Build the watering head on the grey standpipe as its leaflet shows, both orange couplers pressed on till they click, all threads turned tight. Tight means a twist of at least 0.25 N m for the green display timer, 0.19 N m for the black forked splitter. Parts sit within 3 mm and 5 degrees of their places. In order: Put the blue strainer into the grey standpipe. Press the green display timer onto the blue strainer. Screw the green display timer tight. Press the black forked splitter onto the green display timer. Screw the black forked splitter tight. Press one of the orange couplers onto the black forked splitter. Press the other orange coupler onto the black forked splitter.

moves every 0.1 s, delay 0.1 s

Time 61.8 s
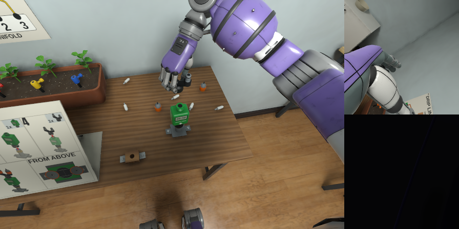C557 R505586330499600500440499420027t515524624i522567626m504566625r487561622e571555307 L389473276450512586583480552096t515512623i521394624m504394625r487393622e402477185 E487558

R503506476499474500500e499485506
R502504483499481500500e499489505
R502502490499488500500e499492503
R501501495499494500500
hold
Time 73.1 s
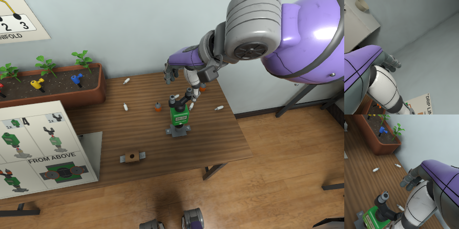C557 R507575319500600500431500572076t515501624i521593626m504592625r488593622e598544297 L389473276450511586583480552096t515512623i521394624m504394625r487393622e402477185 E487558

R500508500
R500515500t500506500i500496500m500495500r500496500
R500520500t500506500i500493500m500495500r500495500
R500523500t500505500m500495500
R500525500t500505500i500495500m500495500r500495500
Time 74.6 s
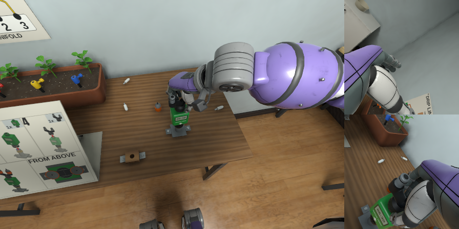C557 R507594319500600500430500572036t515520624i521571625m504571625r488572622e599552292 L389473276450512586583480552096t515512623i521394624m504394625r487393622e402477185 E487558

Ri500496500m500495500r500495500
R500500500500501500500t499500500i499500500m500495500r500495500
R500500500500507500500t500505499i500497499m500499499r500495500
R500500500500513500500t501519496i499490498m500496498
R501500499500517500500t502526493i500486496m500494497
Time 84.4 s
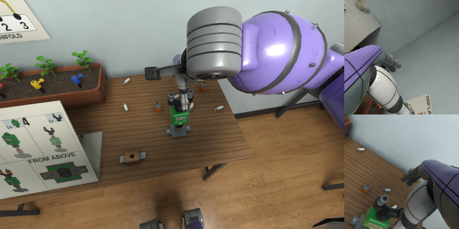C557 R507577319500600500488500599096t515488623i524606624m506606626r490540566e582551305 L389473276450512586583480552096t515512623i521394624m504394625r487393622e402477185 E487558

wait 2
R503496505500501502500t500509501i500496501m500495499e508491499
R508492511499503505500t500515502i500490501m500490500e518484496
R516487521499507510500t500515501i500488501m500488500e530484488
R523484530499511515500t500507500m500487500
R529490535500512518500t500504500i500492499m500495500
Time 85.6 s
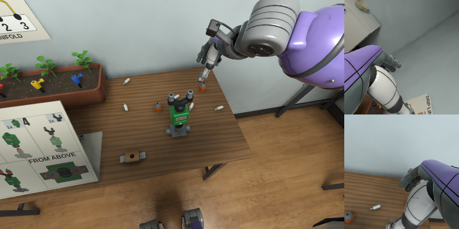C557 R525579342464593505515500599067t515506625i524589626m506589625r490540566e608545285 L389473276450512586583480551096t515512623i521394624m504394625r487393622e402477185 E487558

R532551527503510513500t500497500i500499500
R532551527504510514500r500500501
R532551528505511515500
R532552527506513516500
R528548524507512515500
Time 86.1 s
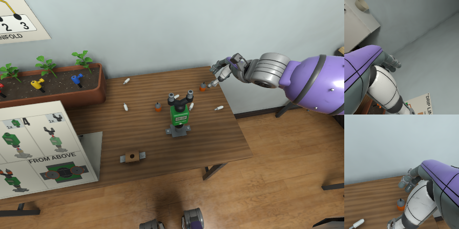C557 R539601356446582517529500596066t515507625i524588626m506587625r490540566e614550274 L389473276450512586583480551096t515512623i521394624m504394625r487393622e402477185 E487558

R524541520506510513500
R517530513504508510500
R510521508503506506500
R504510504502503503500
R501504501
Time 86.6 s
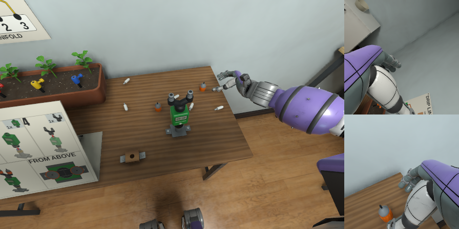C557 R552621368433565535546500589066t515506625i524588626m506587625r490540566e609564269 L389473276450512586583480552096t515512623i521394624m504394625r487393622e402477185 E487558

hold
hold
R496503501t500502500i500498500m500497500
R493507503t500504500i500496500m500495500
R487512506500501500500t500504500
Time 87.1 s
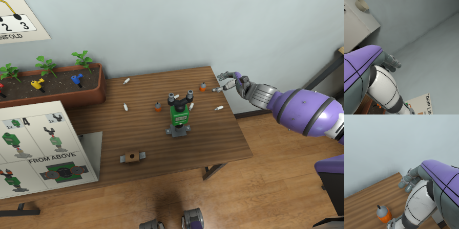C557 R552623368432564536547500588066t515507625i524587626m506587625r490540566e608566269 L389473276450511586583480552096t515512623i521394624m504394625r487393622e402477185 E487558

R483516509t500504500i500496500m500495500
R480518509t500504500i500496500m500495500
R482517509i500495500m500495500e481515510
R485515508t500504500i500495500m500495500
R487512507t500504500i500495500m500495500
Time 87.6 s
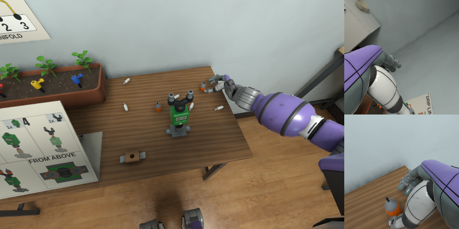C557 R543631372433564536548500588052t515513625i524581626m506579625r490540566e600574273 L389473276450512586583480552096t515512623i521394624m504394625r487393622e402477185 E487558

R491508505t500504500i500495500m500495500
R494505503t500504500i500494500m500495500
Rt500504500i500494500m500495500
Rt500505500i500494500m500495500
Rt500505500i500494500m501495500
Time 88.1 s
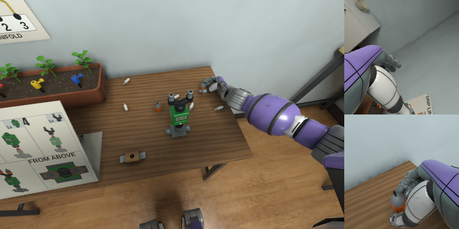C557 R539634375433564536548500588040t515518625i524573626m506572625r490540566e594577275 L389473276450512586583480552096t515512623i521394624m504394625r487393622e402477185 E487558

Rt500505500i500494500m501495500
Rt500505500i500494500m500495500
Rt500505500i500494500m500495500
Rt500501500i500494500m500497500
Rt500507499i499496499m500497499
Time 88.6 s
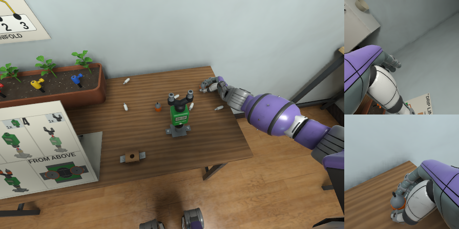C557 R539634375433564537548500588025t515524625i524564626m506564626r490540566e594577275 L389473276450512586583480552096t515512623i521394624m504394625r487393622e402477185 E487558

Rt501521494i498491496m499492496r500500497
Rt503533488i498486494m499487493
Rt504535486i498484494m499485493r500500497
R500497500t503534486i497483494m499484493r500500497
R500493500r500500497
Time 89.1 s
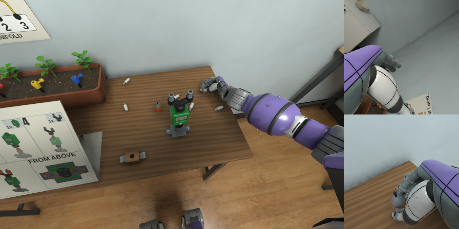C557 R539634375433564537548500588021t516527624i524562625m506563625r490540563e594577275 L389473276450512586583480552096t515512623i521394624m504394625r487393622e402477185 E487558

R498486498500499500500t503533487r500500497
R496478495500497500500i498481493r500501497
R493467490500494500500
R489460485500490500500r500501497
R485454480500487500500e526462505
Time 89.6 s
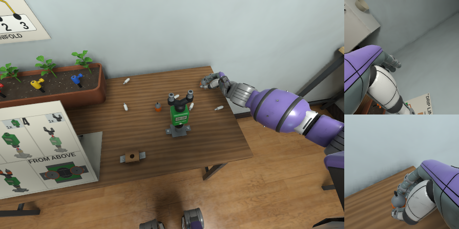C557 R537625372431564534544500590021t516527624i524562626m505563625r490541559e600572275 L389473276450511586583480552096t515512623i521394624m504394625r487393622e402477185 E487558

R482451476500485500500e524458506
R480450474500484500500r500501499e521457505
R479450473500483500500
R478454472499482500500
R476454470499480500500
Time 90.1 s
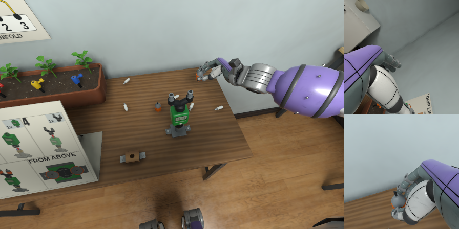C557 R528600360425565516520499598020t516527624i525562626m505563625r490542556e611552277 L389473276450511586583480552096t515512623i521394624m504394625r487393622e402477185 E487558

R475457468500479500500
R474459467500479501500
R473461466500478501500
R473464465500477500500
R473474464500475500500
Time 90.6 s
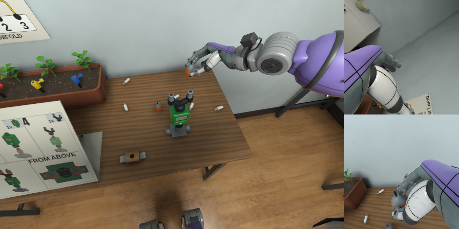C557 R515578342425565488484500599020t516527624i525562626m505563625r490542556e615538279 L389473276450511586583480552096t515512623i521394624m504394625r487393622e402477185 E487558

R473484464500473501500
R475495467500473501500
R480503471500476500500
R486506479500482500500
R491504487500488501500
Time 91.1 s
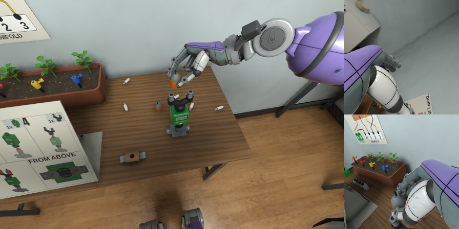C557 R503572323437565457443500582020t516527624i525562626m505563625r490542556e611539284 L389473276450512586583480552096t515512623i521394624m504394625r487393622e402477185 E487558

R496502494
hold
hold
hold
R500501500501500500500
R500502499502500501500
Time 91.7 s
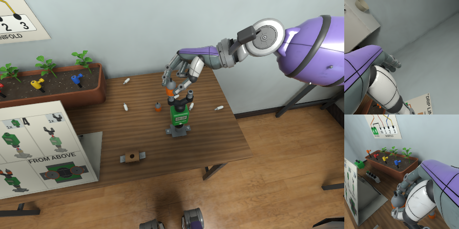C557 R500573319442564450435499576020t516527624i525562626m505563625r490542556e609541286 L389473276450511586583480552096t515512623i521394624m504394625r487393622e402477185 E487558

R501504498502500501500
R501505499
R500506500501500500500
R500506500
R500506500
